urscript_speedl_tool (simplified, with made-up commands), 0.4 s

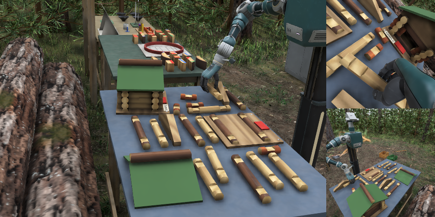R 292 714 1891, 16 98 7, -91 17 -38, 28, tips 16 25 124, 20 69 125, 4 68 125, -13 67 122, -28 64 110. Base. Camera 789, 2 41 91, 100 -4 0

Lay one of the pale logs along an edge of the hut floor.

speedl(in_tool([0.217, 0.019, -0.053, -0.01, -0.13, -0.69]), a=5)
rq_move(220)
set_thumb([-0.002, 0.000, 0.000])
set_index([0.000, 0.000, 0.000])
set_middle([0.000, 0.000, 0.000])
set_ring([0.001, -0.003, 0.000])
set_little([0.000, 0.000, 0.000])
set_base([0.000, 0.000, 0.000])
